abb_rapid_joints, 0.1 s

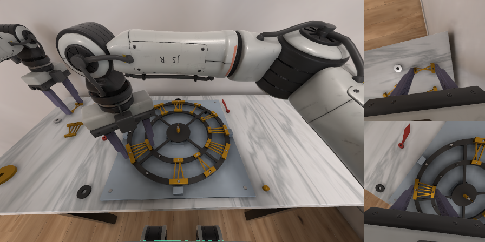R joints 103 -9 -86 84 -77 92 62, 346 128 44, 1 1 -100, 52 -86 0, 68. L joints 101 44 -103 40 -81 93 -98, 579 486 16, 0 0 -100, 100 -6 0, 67. Torso joints 207. Base. Head 0 46. Camera 149 -1 358, 70 0 -72, 0 -100 0
T_ROB_R: MoveAbsJ [103.4,-9.0,-86.4,83.8,-77.3,92.5,62.3], vmax, fine, tool0;
T_ROB_R: g_MoveTo 67.5;
T_ROB_L: MoveAbsJ [101.2,44.0,-102.7,39.9,-81.2,93.1,-98.1], vmax, fine, tool0;
T_ROB_L: g_MoveTo 67.2;
Set_torso [207.3];
Set_base [0.0,0.0,0.0];
Set_head [-0.1,45.9];

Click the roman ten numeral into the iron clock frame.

T_ROB_R: MoveAbsJ [101.8,-9.3,-88.1,83.9,-78.3,91.2,62.2], vmax, fine, tool0;
T_ROB_R: g_MoveTo 57.2;
T_ROB_L: MoveAbsJ [101.0,43.3,-102.7,38.6,-81.1,93.2,-98.9], vmax, fine, tool0;
T_ROB_L: g_MoveTo 57.2;
Set_torso [205.5];
Set_base [-0.1,0.1,0.0];
Set_head [-0.1,45.8];
